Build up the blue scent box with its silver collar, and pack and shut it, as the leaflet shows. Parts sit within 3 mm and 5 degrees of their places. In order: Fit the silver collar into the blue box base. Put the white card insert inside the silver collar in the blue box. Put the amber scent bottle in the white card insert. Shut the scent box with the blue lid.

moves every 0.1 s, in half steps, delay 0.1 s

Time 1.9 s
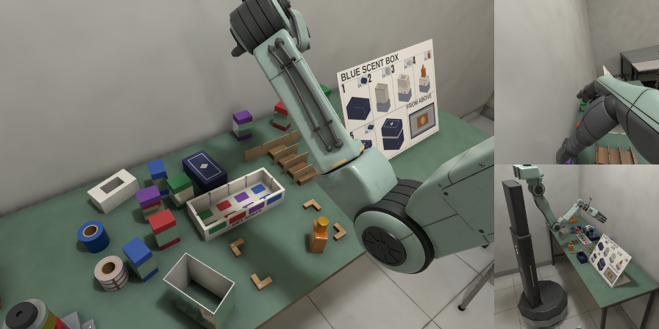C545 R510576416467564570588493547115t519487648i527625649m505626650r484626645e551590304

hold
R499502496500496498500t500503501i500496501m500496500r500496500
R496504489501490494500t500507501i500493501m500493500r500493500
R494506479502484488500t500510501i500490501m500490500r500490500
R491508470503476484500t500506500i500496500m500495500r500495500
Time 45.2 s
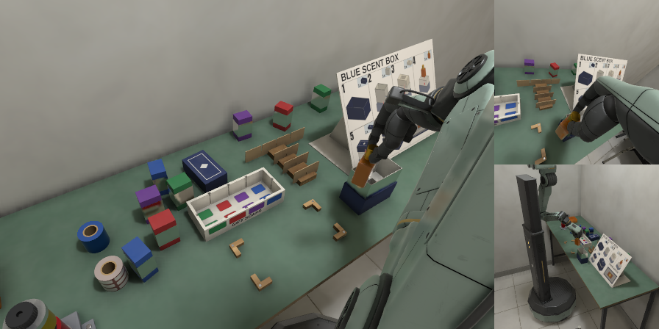C545 R566608364479598504524501597009t519536648i521574649m508555576r486552568e529572261

R549502543500536498500
R544502538500532498500
R539502533500526498500
R524510523500518498500
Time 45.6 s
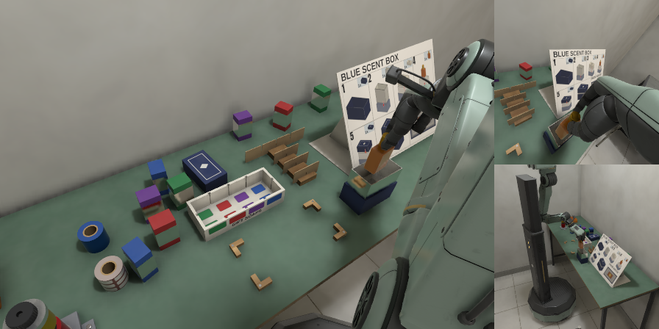C545 R577608374481598509549501587009t519536648i521574649m508555576r486552568e537576267

R512518510500510498500
R506514503
hold
R500500500
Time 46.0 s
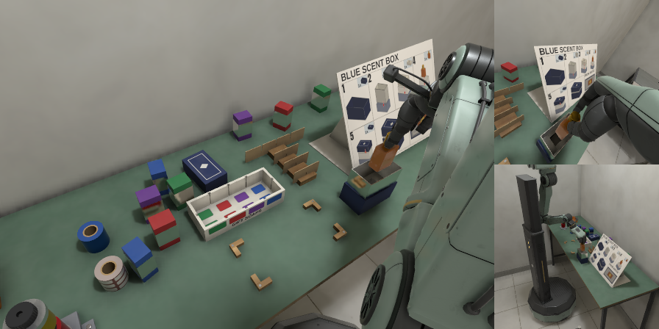C545 R581611377482598511557501582009t519536648i521574649m508555576r486552568e539577270

hold
R500502500
R498516500500502500500
R498536500
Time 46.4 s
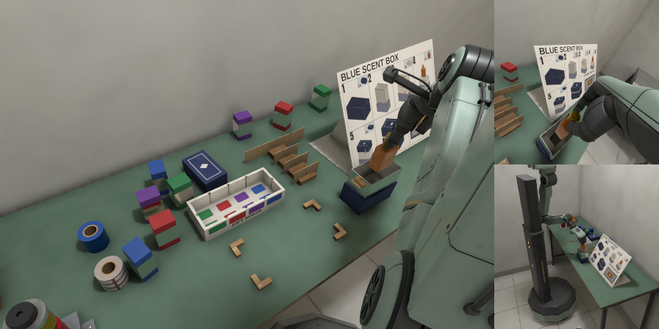C545 R581612377483598511557501582009t519536648i521574649m508555576r486552568e539577269

R500554498
R500564498500502500500
R498556500
R500542500502502500500
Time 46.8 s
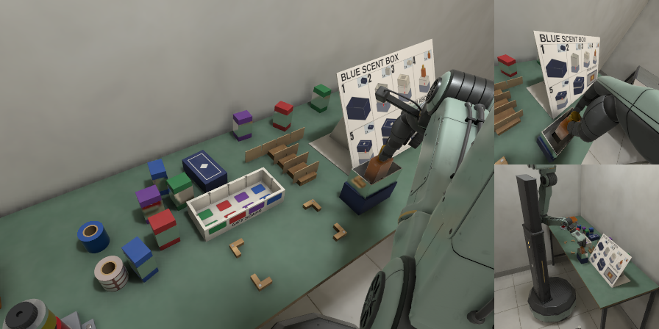C545 R581623377482598511558501581009t519536648i521574649m508555576r486552568e538576267

R500530500
R500524500
R500526500
R500532500
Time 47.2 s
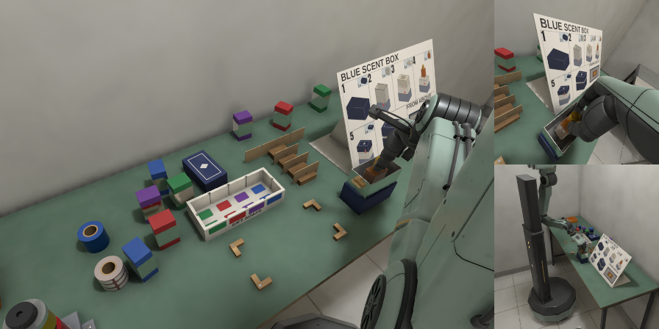C545 R581631377482598512559501581009t519536648i521574649m508555576r486552568e538576267

R500532500
R500526500
R500516500
hold
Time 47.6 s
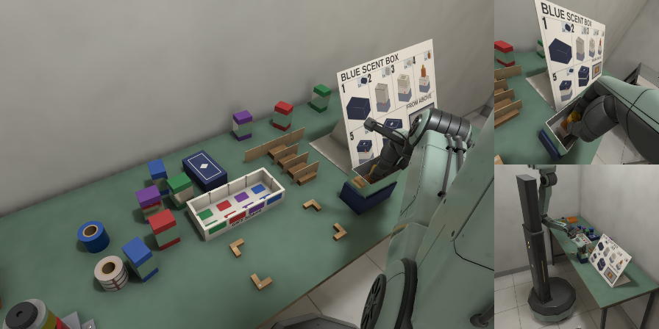C545 R581638377482598512559501581009t519536648i521574649m508555576r486552568e538576267

hold
hold
Rt502511497i501490497
R502500500t501504499i501496499
Rt500499500i500501500
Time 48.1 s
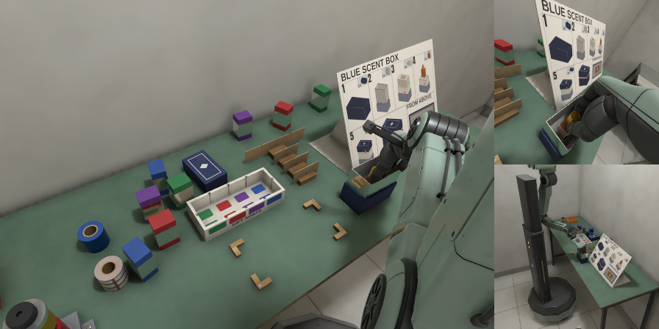C545 R581638377482598512559501581009t519536648i521574649m508555576r486552568e538576267

hold
Rt500499500i500501500
R500498500
R500484500t500498500i500502500
R500468500t500495500i499506500m500500502r500499503
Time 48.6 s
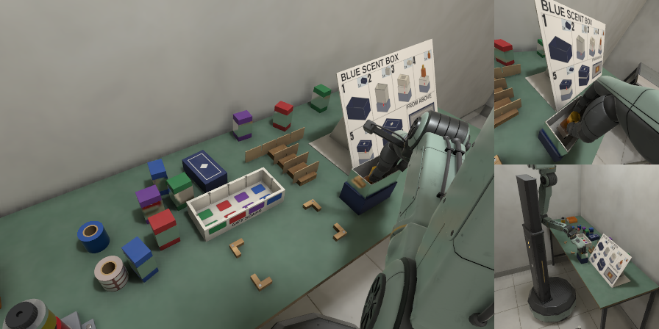C545 R581638377482598512559501581012t519534648i521576650m508555576r486552568e538576267

R498454498t500495500m500498508r500497507
R498450498i499505500m500499505r500497508
R498458500m500499508r500498508
R500470500m500500506
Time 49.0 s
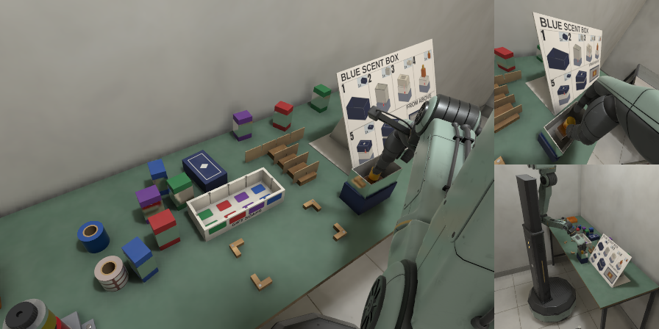C545 R581629377483598512559500581019t519529648i520582650m508553582r486549574e538575266

Rm500500506r500500503
R500496502r500500502
Rm500500502
hold
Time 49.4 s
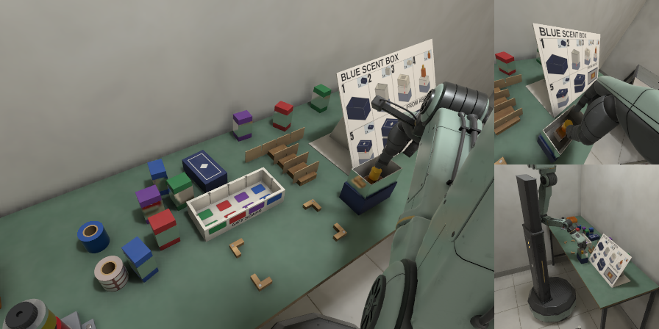C545 R581625377482598512559501581020t519529648i520583650m508553588r486549579e538576267

hold
Rt500496502i500506502m499500505r500500501
Rt500483503i501520503m498504524r500498515
Rt501473502i503529501m497529550r498513546
Rt501465498i504533498m498556553r497547563
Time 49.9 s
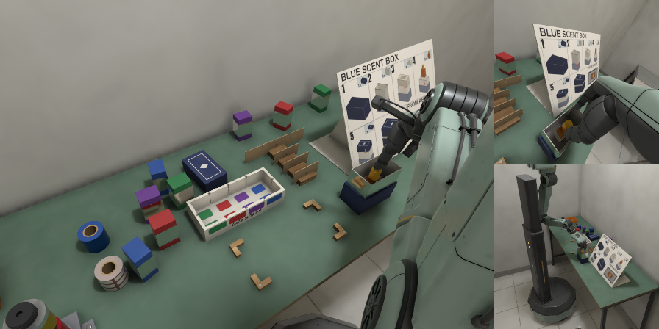C545 R581625377482598512559501581037t519519651i521596653m507553604r487546589e538576267

Rt500473496i505522497m499567535r497576548
Ri505513498r500557521
Rm500523501r501529501
Rr500514498
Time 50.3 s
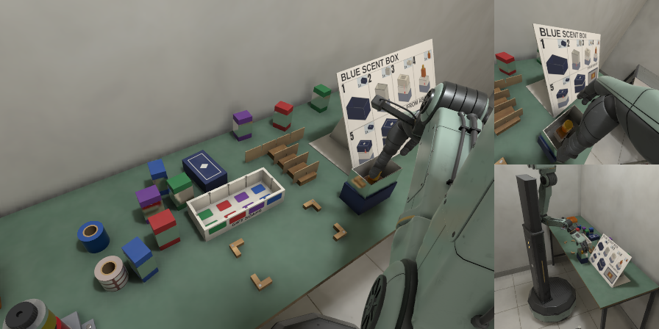C545 R581625377482598512559501581115t519488648i527624649m505621650r484615647e538576267

hold
Ri500502499
hold
hold
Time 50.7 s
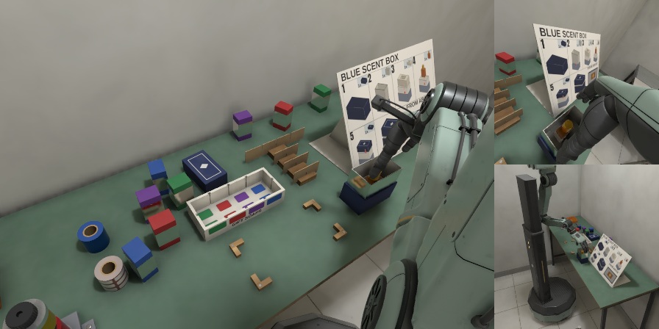C545 R581625377482598512559501581115t519487647i527622650m505625650r484626646e538576267

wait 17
R500498502t500503501i500503499r500499500
R496484509t500509501i500499499m500497499r500496500
R492466523i500498499m500493499r500493500
R487444536t500507500m500495500r500495500
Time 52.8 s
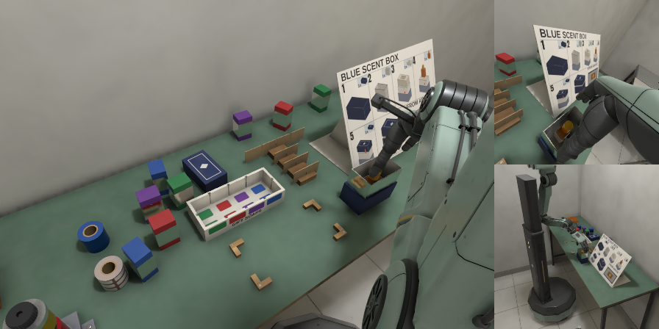C545 R581623378482598512559501581113t519490648i527619651m505625650r484625646e539576267

R479428547m500494500r500496500
R470422553498502498500t500501500i500498499r500496500
R459424556
R448434550500504498500i500498500
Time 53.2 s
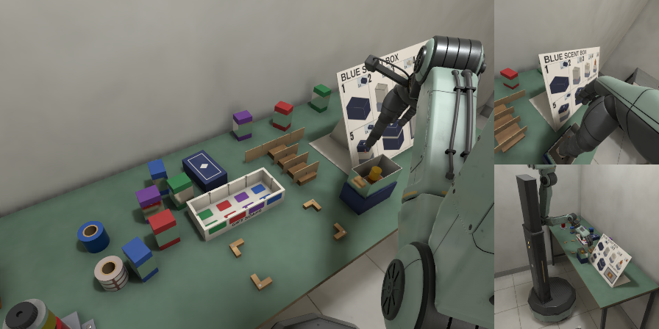C545 R576609388484598512560500580101t519497648i527617650m505617649r484619646e547579275

R437446543501504496500
R430462536501504496500
R426480527501504496500
R423492521501504496500
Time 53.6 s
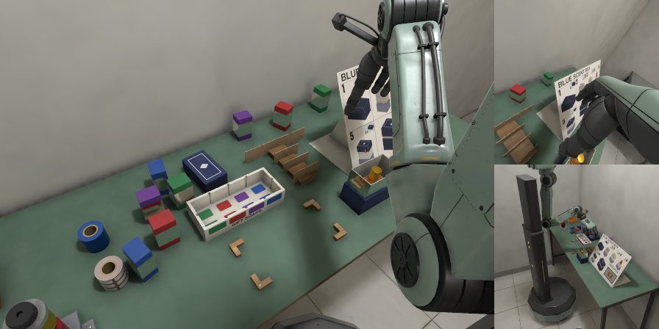C545 R563597398487598513562498578100t519497648i527615650m505616649r484617646e554581287

R420504514501506496500
R415514507503506496500
R412524502501504496500
R409530500501504496500
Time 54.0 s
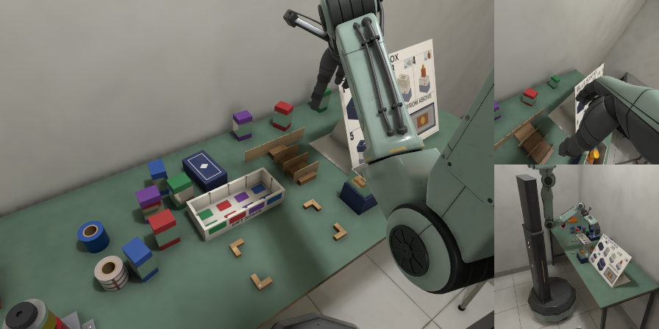C545 R545597401492599515566494575100t519497648i527615650m505616649r484617646e556582293

R405534497501506496500
R403538495501506496500
R403540495501506496500
R405540495499506496500
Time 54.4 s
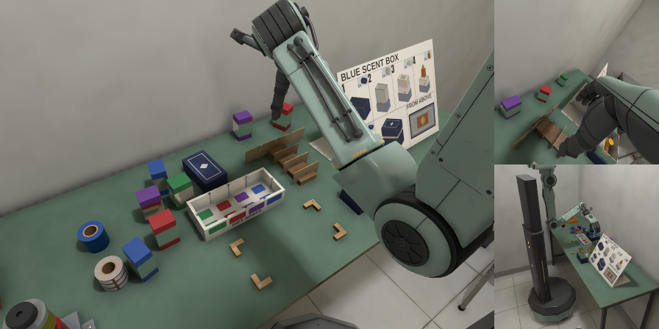C545 R524604400497599516569490571100t519497648i527615650m505616649r484617646e553582300

R403540495499506496500
R403538495501506496500
R403538495501506496500
R403540495501508496500
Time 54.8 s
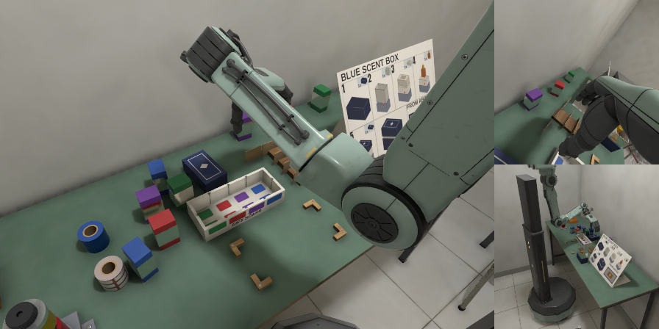C545 R503613399503598517573486567100t519497648i527615650m505616649r484617646e544581308

R403540497501506496500
R405540495499506496500
R418548495498506498500
R434558496500504498500
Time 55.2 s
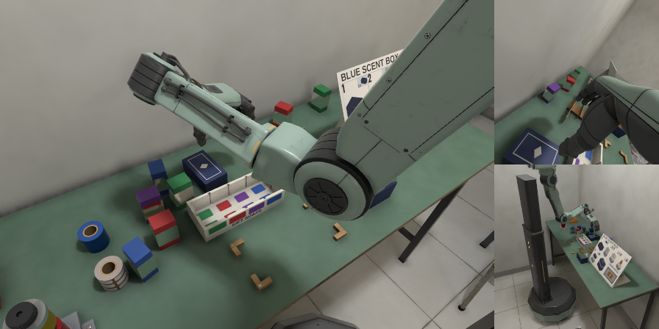C545 R481622397509598518576482563100t519497648i527615650m505616649r484617646e527577317

R454564498
R474566499500502500500
R490558498
R498542500
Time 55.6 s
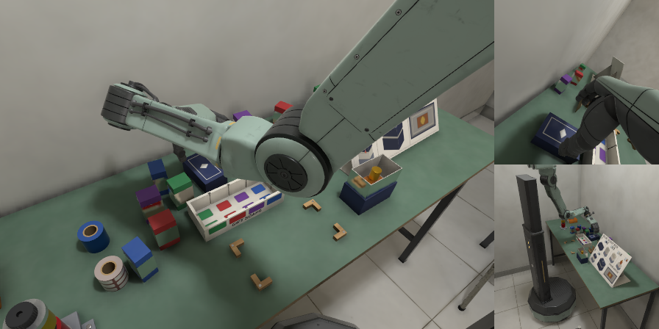C545 R470636397511598518577480560100t519497648i527615650m505616649r484617646e516572321

R500524500
hold
hold
R502502500t500501500i500499500m500499500
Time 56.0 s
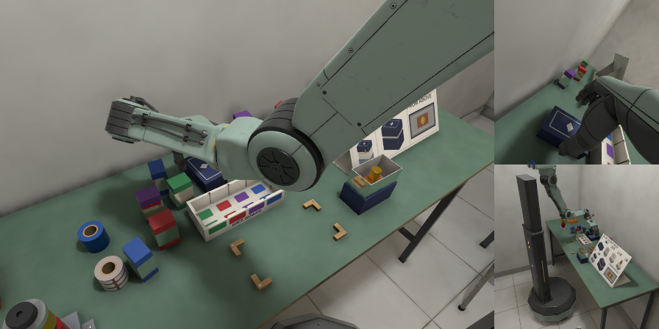C545 R470643397511598518577480560100t519497648i527615650m505616649r484617646e514571322

R502518500t500505500i500495500m500495500r500497500
R500534500t500506500i500494500m500494500r500496500
R500546500t500506500i500494500m500494500r500496500
R500550500t500506500i500494500m500495500r500496500
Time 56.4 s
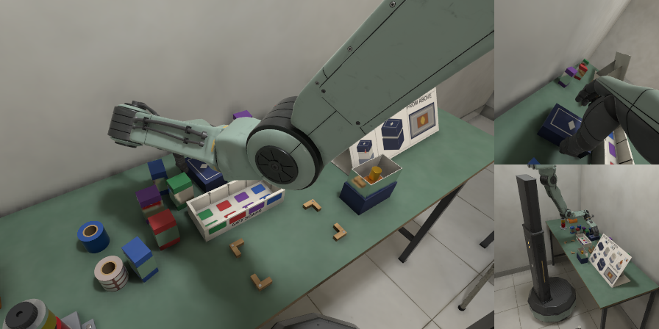C545 R470647397511598518577480560092t519501649i527611650m505612649r484614646e513570323

R500542500t500505500i500494500m500495500r500496500
R500530500t500505500i500494500m500495500r500496500
R500514500t500505500i500494500m500495500r500496500
Rt500505500i500494500m500495500r500495500
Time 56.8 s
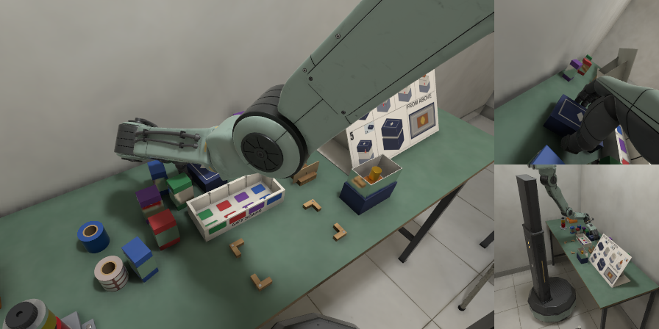C545 R470656397511598518577480560079t519507649i527604650m506606649r484609646e509568325

Rt500505500i500494500m500495500r500495500
Rt500499500i500499500m500495500r500495500
Rt500499500m500495500r500495500
Rm500495500r500495500
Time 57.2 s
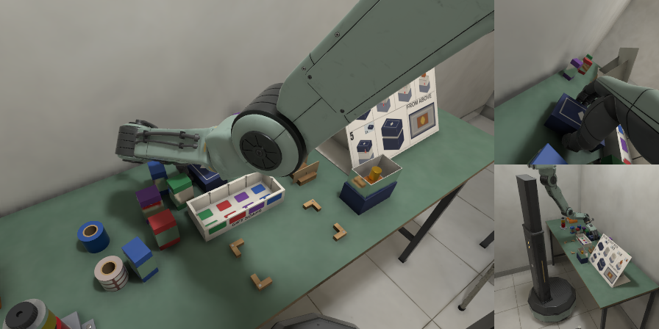C545 R470656397511598518577480560070t519510649i527599650m506600649r484604646e509567325

Rt500503500i500499500m500501500r500494500
Rt500507500i500497500m500501500r500494500
Rt501512500i500495500m499500500
Rt500512500i500494500m500498500r500499500
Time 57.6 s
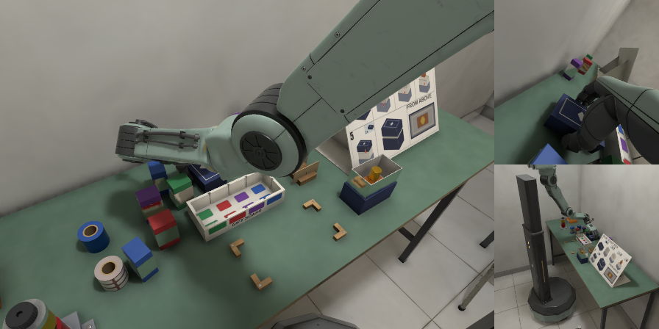C545 R470656397511598518577480560070t519510648i527599650m506599650r484598646e509568325

Rt500512500i500493500m500497500r500499500
Rm500497500
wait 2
R500480500
R500456500
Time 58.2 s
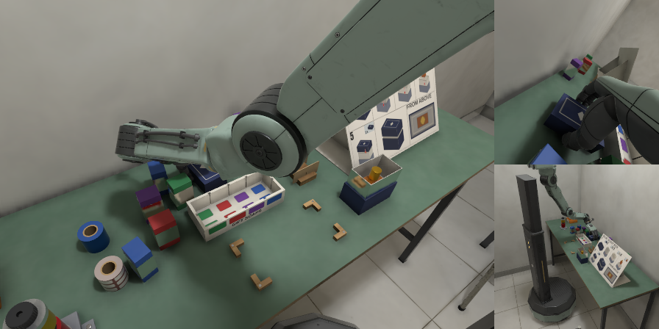C545 R470656397511598518577480560068t520512649i527598650m505598650r484598646e509568325

R500432500
R500414500
R502404500
R504400501498498500500
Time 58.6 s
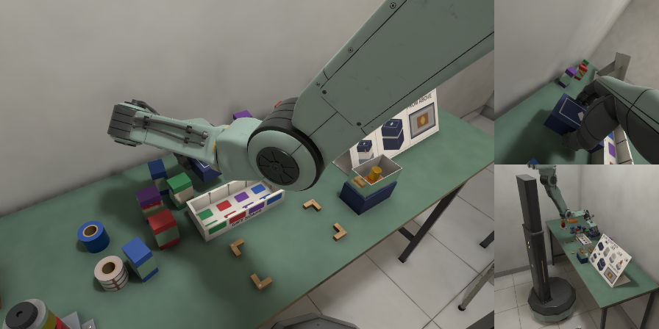C545 R470642397510598518577481560068t520511649i527598650m505598650r484598646e515571322

R518410503498490500500
R536430504498482500500
R550444507498476500500t499511499
R561458511498470500500
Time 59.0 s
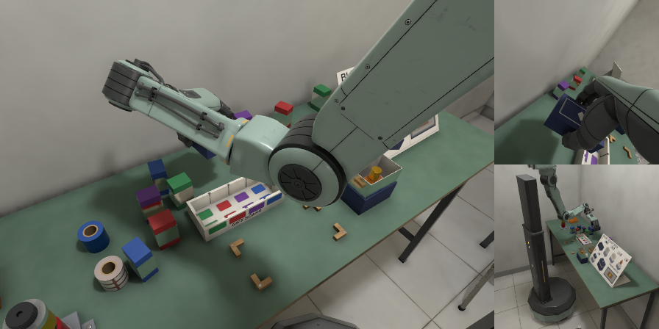C545 R474623397508598517573482566068t520511649i527598650m505598650r484598646e523575318

R569472513496466501500
R571480511496464501500
R571480511498464502500
R571480511498464502500
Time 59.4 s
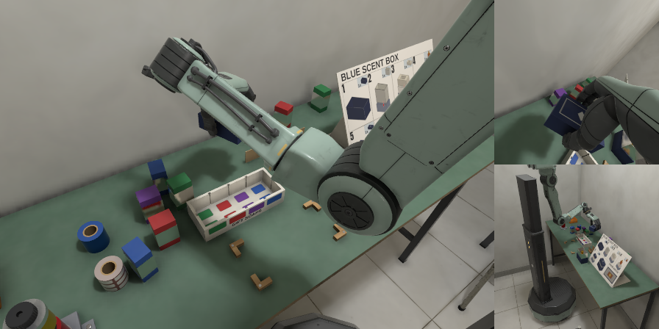C545 R488615400503599515554486583068t519511649i527598650m505598650r484598646e540580310

R572480509498464502500
R574482507498464502500
R574484505498466500500
R573488501498468500500
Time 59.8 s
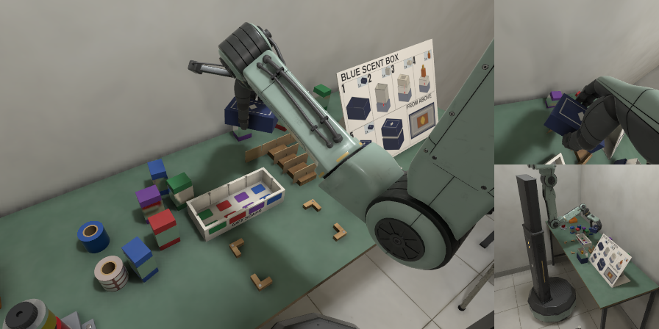C545 R504611402497599512528489595068t519511649i527598650m505598650r484598646e553582300

R572492497498470502500
R570496492500472502500
R569498490500474500500
R567500490500476500500
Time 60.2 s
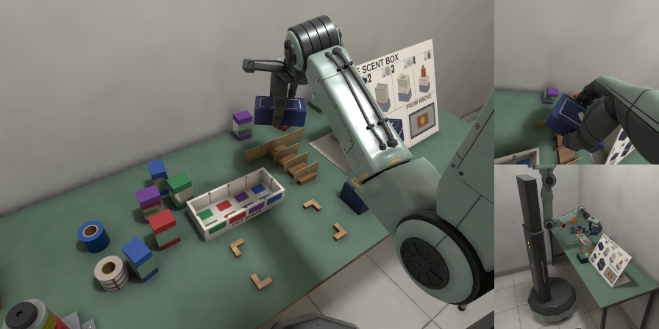C545 R520609401493599509504491599068t519511649i527598650m505598650r484598646e558582290

R565502487500478500500
R566508484500478500500
R565510479498478500500
R565512475498480502500
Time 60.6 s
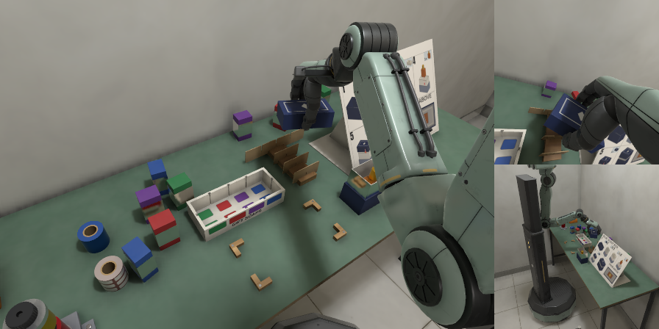C545 R535610398491599508486491599068t519511649i527598650m505598650r484598646e556581283

R568514472500482502500
R569518470500484500500
R567520467500484500500
R567522467500482502500
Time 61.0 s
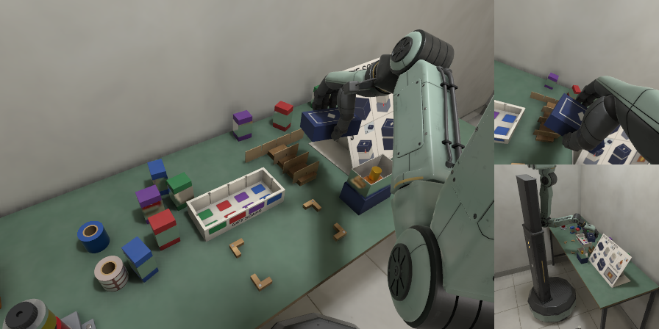C545 R550613392488599506472491596068t519511649i527598650m505598650r484598646e550580280

R569522466498482502500
R573522467498482500500
R573522467498482500500
R571522466498484500500
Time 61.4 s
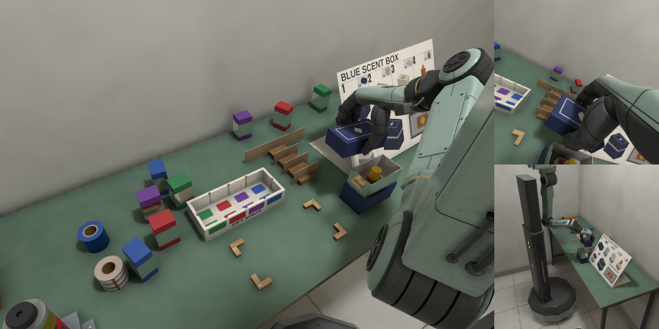C545 R565617385485599505459489591068t519511649i527598650m505598650r484598646e546581285

R565524469498484500500
R542526479498488500500
R520526491
R505516497
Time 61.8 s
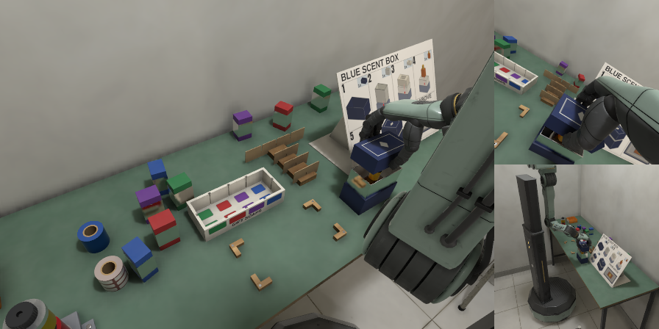C545 R578623378483599504449488585068t519511649i527598650m505598650r484598646e548582292

hold
R500500500498500500500
hold
R500502500
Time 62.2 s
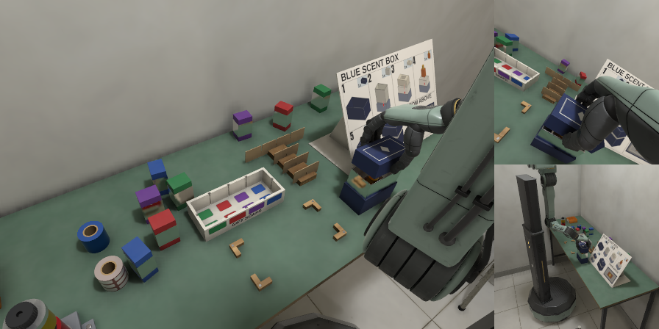C545 R579625378484599503449489585068t519511649i527598650m505598650r484598646e548582292

R498508502
R498514502498500502500
R498514500
R500510498
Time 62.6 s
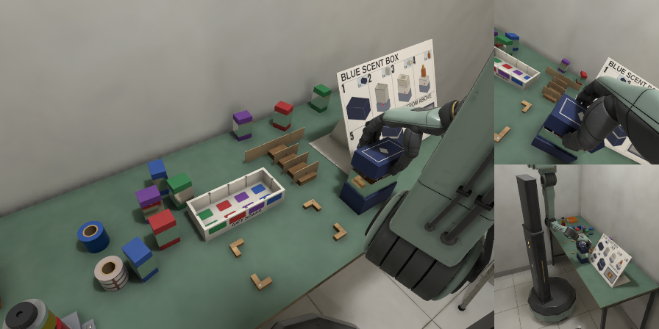C545 R579627378483599502449490585068t519511649i527598650m505598650r484598646e548582293

R499506494
R498504489502500500500
R498504489506500499500
R499508492510500500500
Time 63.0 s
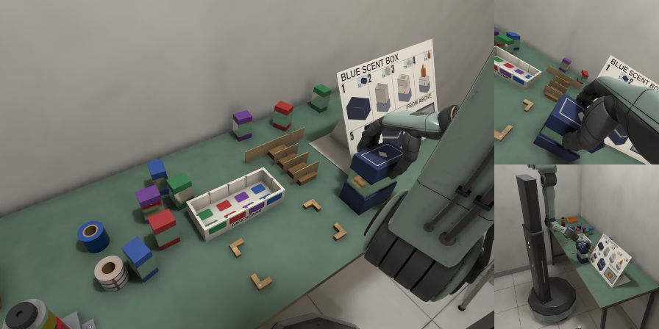C545 R579628377483598502449489585068t519511649i527598650m505598650r484598646e547582292

R499510494510500500500
R499512496510500500500
R500514498
R500516500504500501500
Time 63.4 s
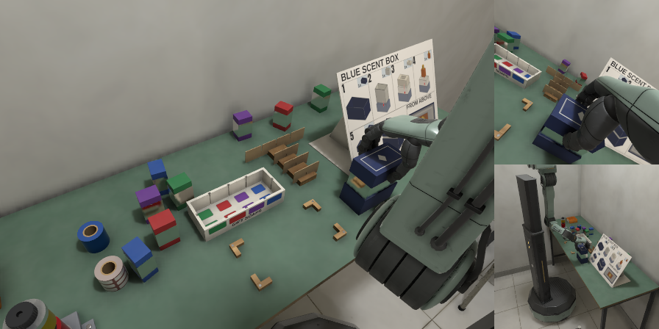C545 R579630376483598510449483584068t519511649i527598650m505598650r484598646e544581290

R502518502
R502522502
R500522500
R498520500
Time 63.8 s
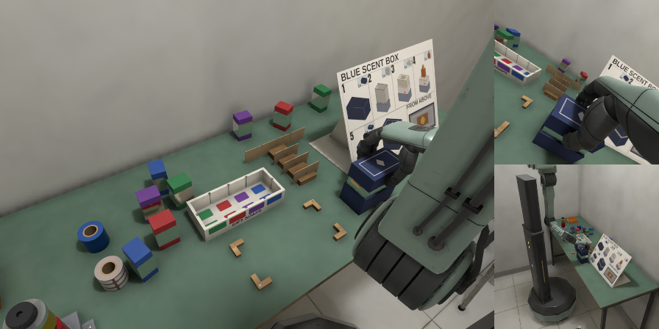C545 R579635376483598512449481584068t519511649i527598650m505598650r484598646e544581290

R500516500
R500510500
R500504500
hold
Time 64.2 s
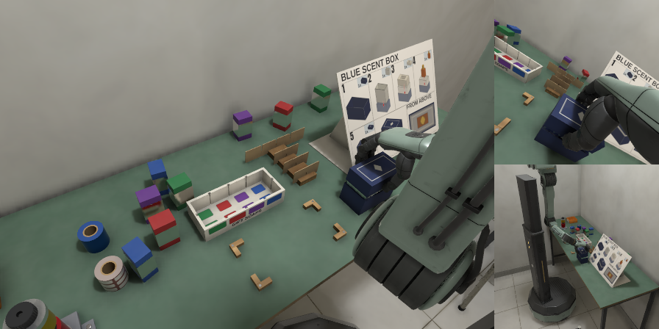C545 R579638376483598512449481584068t519511649i527598650m505598650r484598646e544581290

hold
Rt500506500i500497500m500499500r500499500
R500498500t500501500i500499500m500499500r500499500
Rt500499500i500501500m500501500r500501500
hold
Rt500499500i500502500m500502500r500502500
R500496500m500502500r500502500
R500480500t500495500i500505500m500505500r500506500
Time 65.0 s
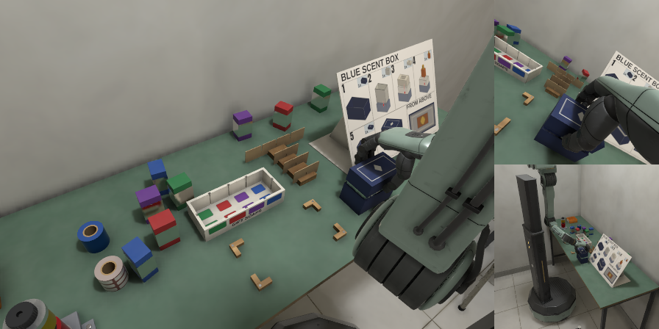C545 R579638376483598512449481584072t519509649i527600650m505600650r484600646e544581290

R500462500t500493500i500509500m500509500r500509500
R500446500t501495500
R498434498500500498500
R496428491506500491500
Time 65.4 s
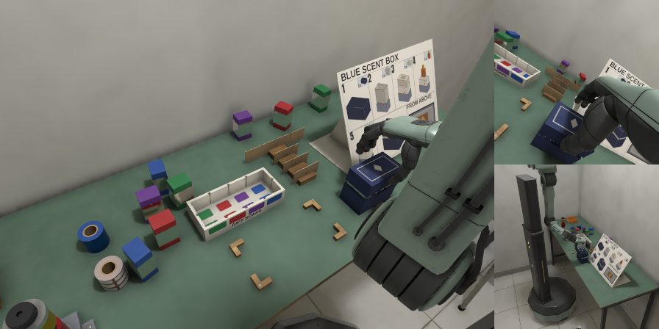C545 R579628376483598512449481584086t519503649i527608650m505608650r484608646e544581290

R493430482513502484500
R488444475518504479500
R487456473518504477500
R488464475516502479500
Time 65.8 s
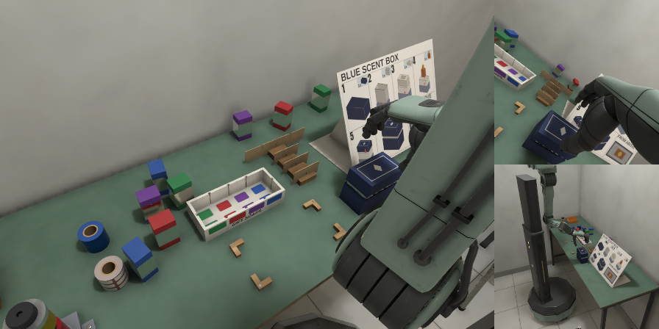C545 R577614372497597522448479583087t519503649i527609650m505609650r484609646e537579284

R491472482513502482500
R496482489510502488500
R497488491508502491500
hold
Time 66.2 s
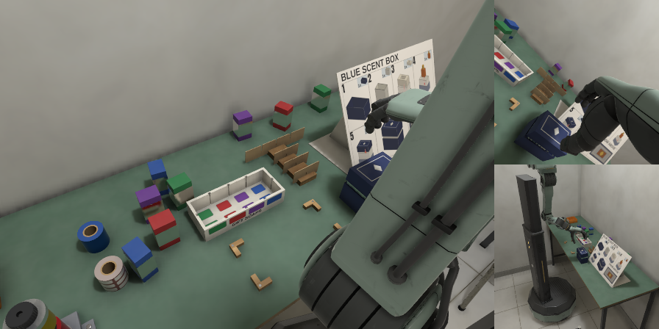C545 R576609369509594532447478582087t519503649i527609650m505609650r484609646e526576276

hold
R500500500
hold
hold
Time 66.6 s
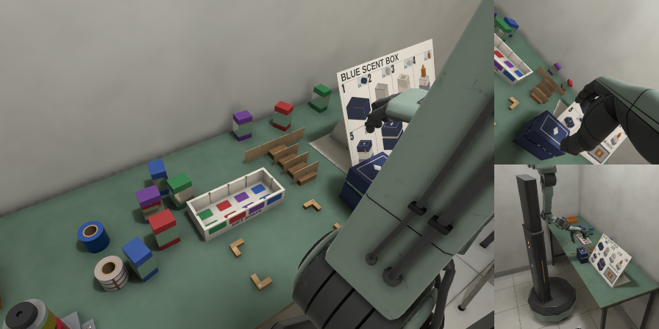C545 R576608369510594532447478582087t519503649i527609650m505609650r484609646e525575275

hold
hold
hold
hold
